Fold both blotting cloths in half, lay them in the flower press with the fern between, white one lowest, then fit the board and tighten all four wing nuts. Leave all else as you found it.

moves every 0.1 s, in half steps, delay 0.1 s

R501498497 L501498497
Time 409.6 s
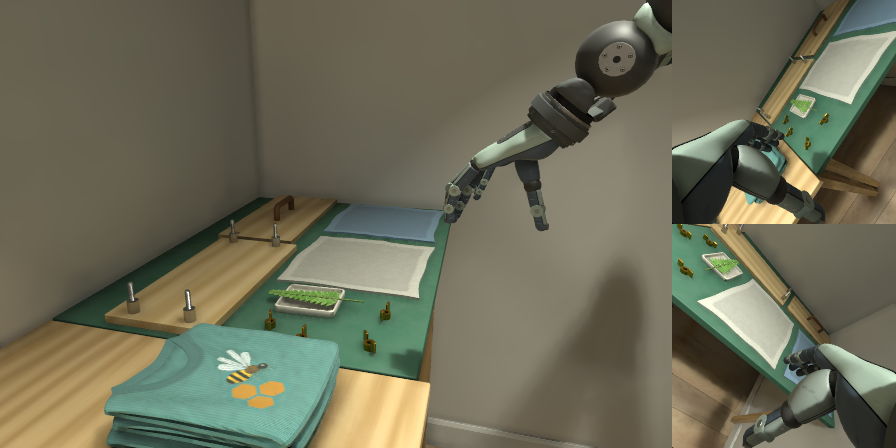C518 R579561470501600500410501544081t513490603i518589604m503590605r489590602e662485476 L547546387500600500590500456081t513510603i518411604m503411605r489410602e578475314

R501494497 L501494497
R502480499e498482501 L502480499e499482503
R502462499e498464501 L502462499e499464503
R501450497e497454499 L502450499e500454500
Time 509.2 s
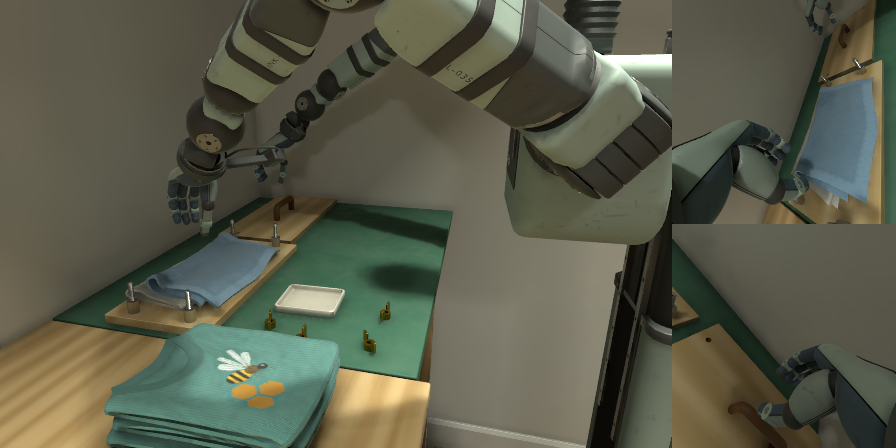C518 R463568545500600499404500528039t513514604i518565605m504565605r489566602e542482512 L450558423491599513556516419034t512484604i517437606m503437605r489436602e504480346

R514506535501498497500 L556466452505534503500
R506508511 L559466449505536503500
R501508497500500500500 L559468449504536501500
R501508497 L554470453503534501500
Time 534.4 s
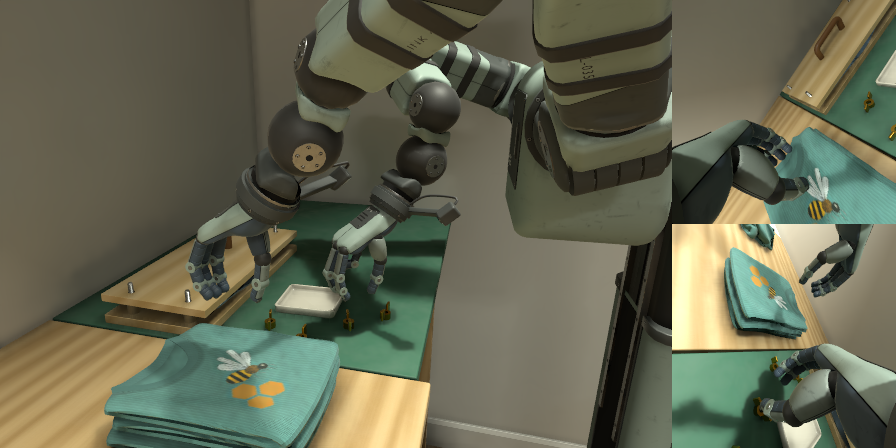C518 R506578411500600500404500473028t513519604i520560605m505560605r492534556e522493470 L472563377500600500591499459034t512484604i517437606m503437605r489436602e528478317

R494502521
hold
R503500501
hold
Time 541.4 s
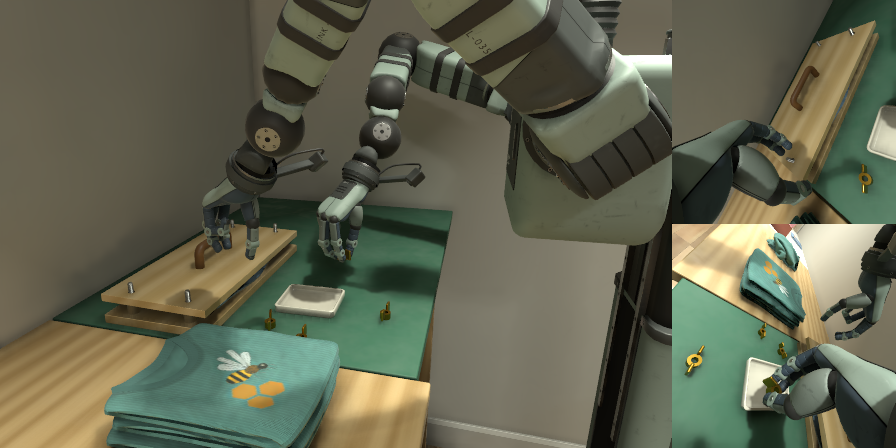C518 R502573441501600500431501427008t513526605i520546606m505548605r492537546e542498522 L463564417500600499579499439036t513485605i520437605m505434606r492466555e507472355

R494480603500436500500t501516495 L481500601501518502500t500491500i500505500m500511500
R492480604500436500500e550506538 L482502599500518500500t500497500i500506500m500506500
R492480604502438499500 L486502578502514499500t500497500m500505500
R493480601502438499500 L490500554503510501500t500499499i500502499m500502499
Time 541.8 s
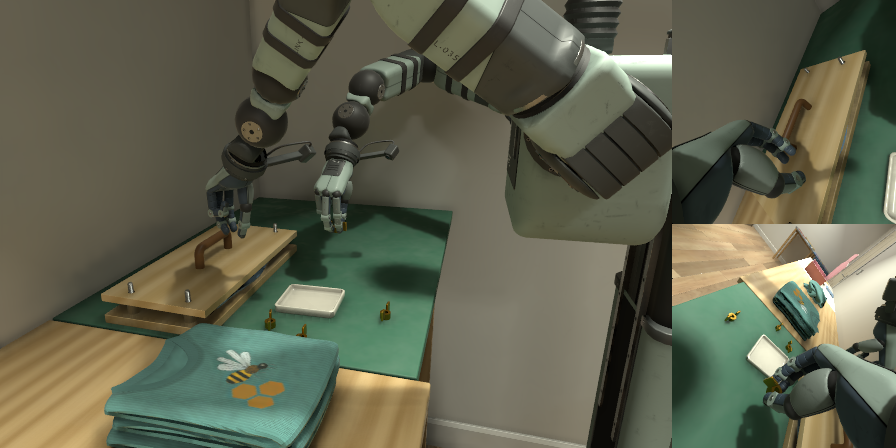C518 R500569464500600500471500404008t513526605i520545605m505548605r492537546e554499532 L458565439500600499570499429018t513476605i520446606m505445606r492466555e503476371

R494478597502438499500 L495498525t501492498i499504499m500505498r500500499
R496480592502440499500 Lt500498500i500501500m500501500r500500501
R497482575502452499500 L503498497t500496499i500503499m500502499r500500499
R497486554502464499500 L501498497500500500500t501492498i499505499m500504499r500500498
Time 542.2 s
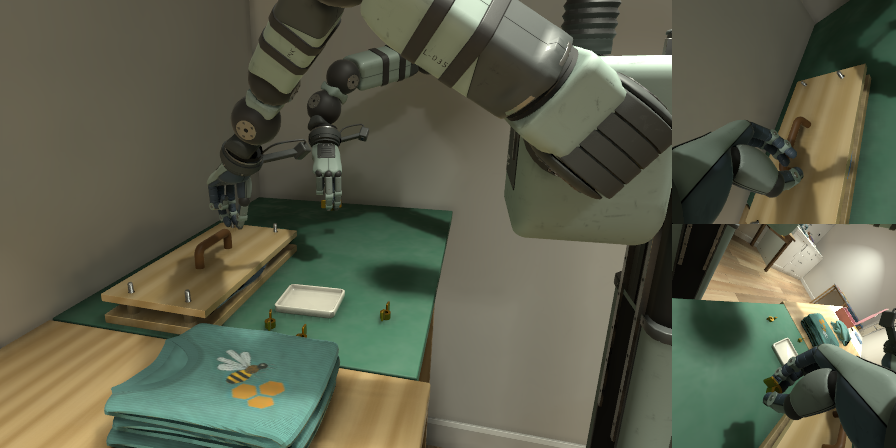C518 R499566485500600500514500401008t513526605i520545605m505548605r492537546e552492528 L457565444500600500568500427010t513472604i520449605m505449605r492466555e502477374

R499492528502480499500t501513496i499495499 L501498497t500502501i500499501m500499501r500500501
Rt500511497i499496499m500494497 Li500497501m500498501r500500501
hold
Ri499495498
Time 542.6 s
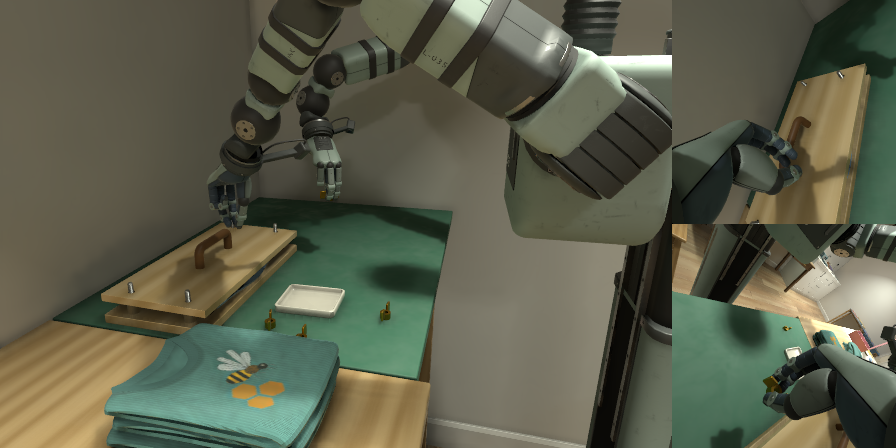C518 R498564491500600500526500403008t513526605i520546606m505548605r492537546e550489525 L457564444500600500568500427011t513472604i520449605m505449605r492466555e503477374

hold
hold
L501500496
R503500495 L500500494
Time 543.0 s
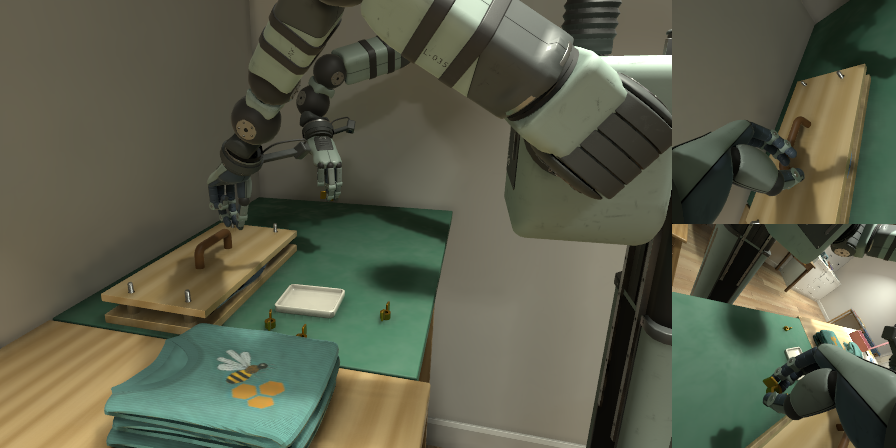C518 R498564490501600501526500403008t513526605i521545606m505548605r492537546e550489525 L457564444500600500568500427013t513473605i520448605m505448605r492466555e502477374

hold
R503498495
hold
hold
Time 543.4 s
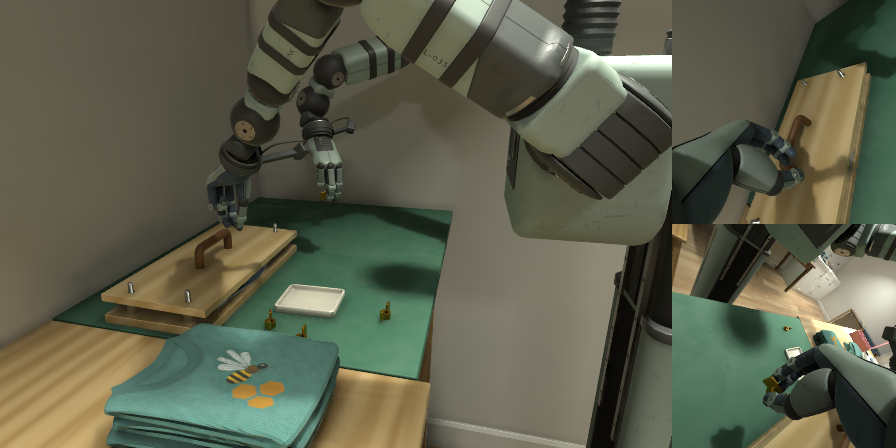C518 R498564490501600501526500403008t513526605i521545606m505548605r492537546e550489525 L457565444500600500568500427013t513473605i520448605m505448605r492466555e502477374

B501498503
B503490513
B506478528
B510465545
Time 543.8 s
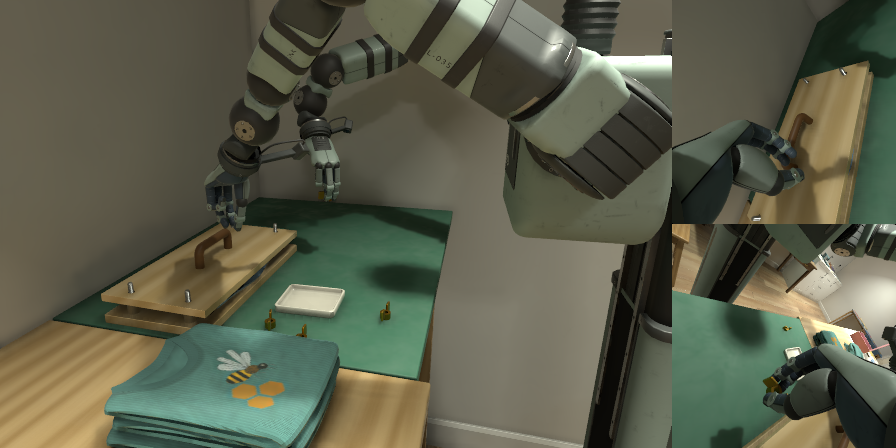C518 R495564489500600501529501404008t513526605i521545606m505548605r492537546e546489528 L456564441500600500571500430013t513473605i520448605m505448605r492466555e504477374

B514455557
B517449565
B518447568
B517448567
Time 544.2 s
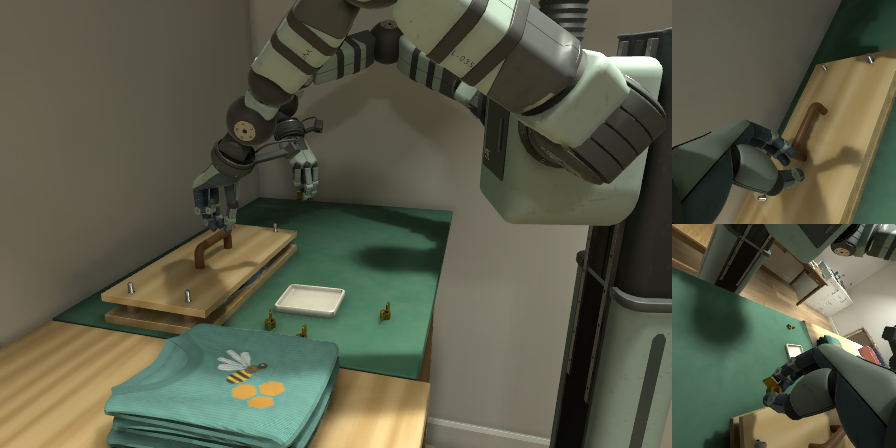C518 R481565493500600501547500412008t513526605i521545606m505548605r492537546e524489538 L451565439500600500583500444013t513473605i520448605m505448605r492466555e511477380

B515453561
B512462550
B509474535
B504486518
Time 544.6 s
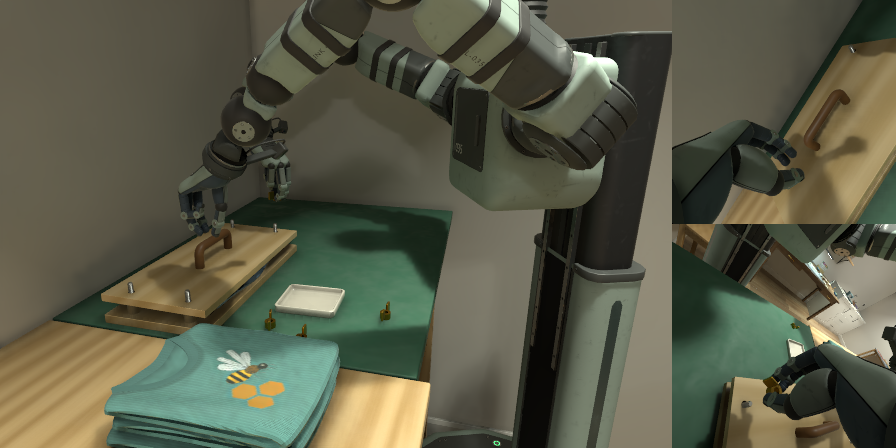C518 R469565493501600501560500420008t513526605i521545606m505548605r492537546e505489544 L448565434500600500590500457013t513473605i520448605m505448605r492466555e517477385

hold
hold
hold
hold
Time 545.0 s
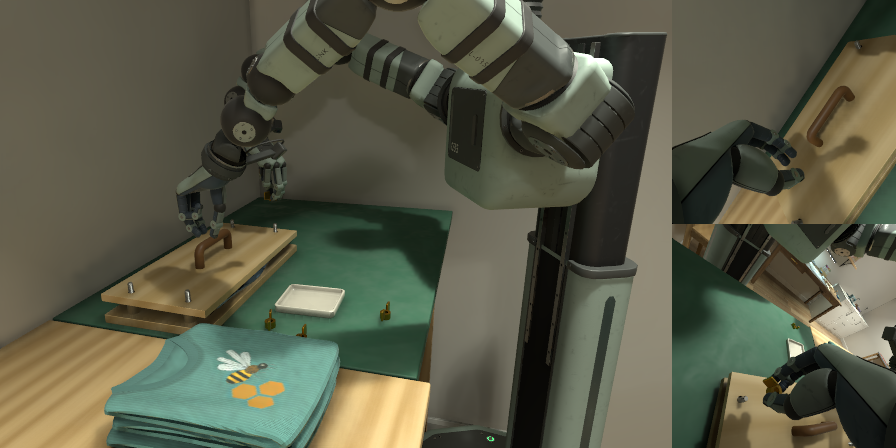C518 R469564491500600501560501420008t513526605i521545606m505548605r492537546e504489544 L449564433500600500591500458013t513473605i520448605m505448605r492466555e517477386

hold
hold
hold
hold
